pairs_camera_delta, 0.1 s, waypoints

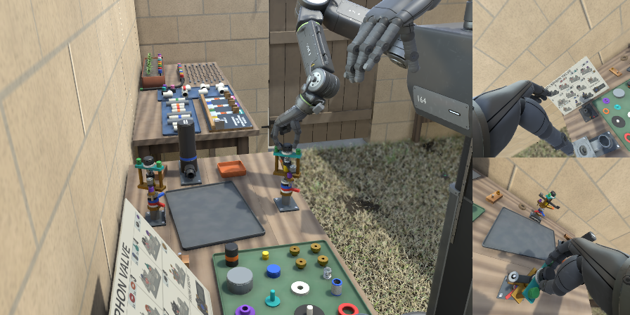R 144 -36 1234, 5 91 40, -98 -4 21, 28, tips 10 17 105, 19 58 105, 4 57 105, -8 36 47, -18 35 43. L 202 -121 590, 3 91 41, 96 -15 25, 81, tips 13 10 103, 18 -89 104, 3 -90 105, -11 -90 102, -24 -88 86. Base. Camera 1522, -3 -91 -40

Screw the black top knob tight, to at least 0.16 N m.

R: position x=+1 y=-1 z=+2 rotation rx=-2.1 ry=-45.6 rz=-19.5 grip=+2 thumb thumb_x=+0 thumb_y=+0 thumb_z=+0 index index_x=+0 index_y=+1 index_z=+0 middle middle_x=+0 middle_y=+0 middle_z=+0 ring ring_x=+0 ring_y=+0 ring_z=+0 little little_x=+1 little_y=-1 little_z=+1 | L: position x=+0 y=-3 z=+3 rotation rx=-0.2 ry=+0.0 rz=+0.0 | base forward=+0 left=+0 turn_left=+0.0
